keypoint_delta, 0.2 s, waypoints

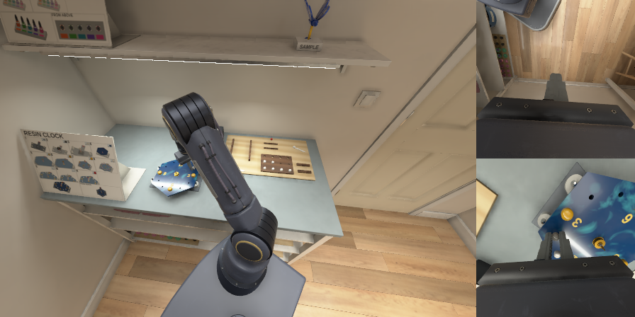R -229 633 502, 0 100 0, -77 0 -64, 13. L -386 435 -266, 0 100 1, -13 0 -99, 0. Base. Head -54 49. Camera 686, 0 75 66, 100 0 0

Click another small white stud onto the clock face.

R500504500491500491510500507 L500500500500500500500500500 B500500500 E501500
